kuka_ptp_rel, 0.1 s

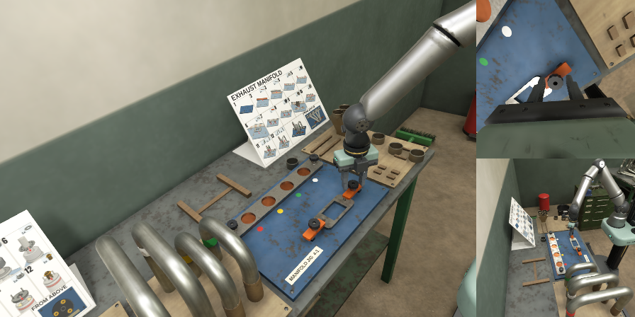R joints 37 38 51 121 -45 43 -102, 465 32 45, 0 0 -100, -57 -82 1, 42. Torso joints 534. Base. Camera 133 662 675, 67 -47 -58, -66 -74 -16

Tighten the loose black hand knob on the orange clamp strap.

PTP_REL {A1 -0.02, A2 -0.11, A3 0.00, A4 0.14, A5 -0.06, A6 -0.06, A7 0.01}
GRIP(1.6)
